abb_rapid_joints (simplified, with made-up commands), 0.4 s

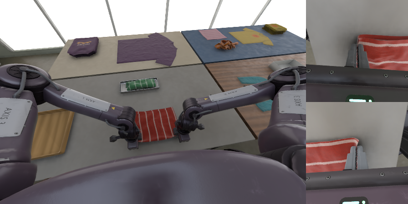R joints 86 51 -125 129 -60 -25 73, 279 -189 821, 0 0 -100, -100 1 0, 2. L joints 91 19 -126 122 -58 -18 98, 280 72 821, 0 0 -100, 100 -1 0, 2. Torso joints 759. Base. Head -8 56. Camera 125 -12 1458, 55 -8 -83, -14 -99 0
T_ROB_R: MoveAbsJ [86.2,50.5,-125.0,129.4,-60.4,-25.5,73.4], v10, fine, tool0;
T_ROB_R: g_MoveTo 1.9;
T_ROB_L: MoveAbsJ [90.8,18.6,-126.4,122.2,-57.8,-18.0,97.9], v10, fine, tool0;
T_ROB_L: g_MoveTo 1.9;
Set_torso [759.3];
Set_base [0.0,0.0,0.0];
Set_head [-8.0,56.1];

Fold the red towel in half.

T_ROB_R: MoveAbsJ [85.2,50.4,-125.7,129.5,-59.6,-26.7,73.2], v20, fine, tool0;
T_ROB_R: g_MoveTo 19.9;
T_ROB_L: MoveAbsJ [89.4,18.5,-126.7,122.1,-57.6,-19.3,97.8], v20, fine, tool0;
T_ROB_L: g_MoveTo 19.9;
Set_torso [763.2];
Set_base [0.0,-0.1,0.0];
